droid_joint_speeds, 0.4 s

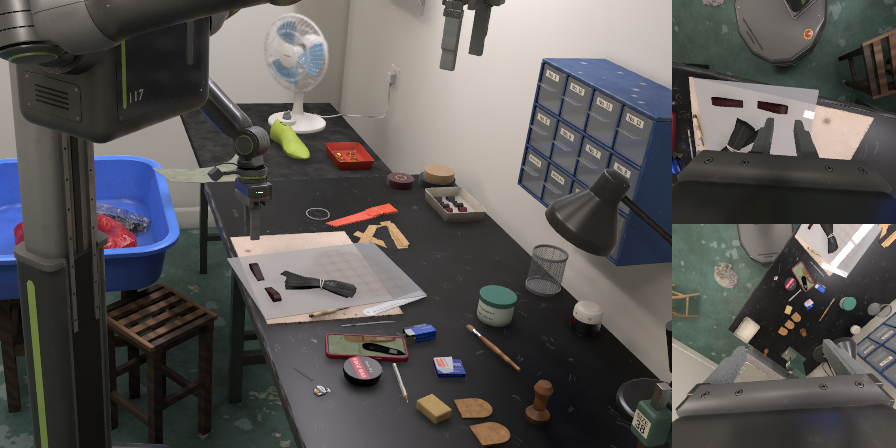R joints 113 -12 12 25 -114 38, 599 121 657, 0 0 -100, 0 100 0, 110. L joints -53 35 111 42 -48 44, 78 393 93, 15 -13 -98, -76 62 -20, 28. Torso joints 894. Camera 967 -1003 928, -39 81 -43, 88 47 9

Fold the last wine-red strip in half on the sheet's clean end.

[-0.01, 0.00, 0.03, 0.00, -0.01, 0.01, 0.00, -0.02, 0.12, 0.49, -0.43, -0.67, 0.57, 0.74, 0.000]
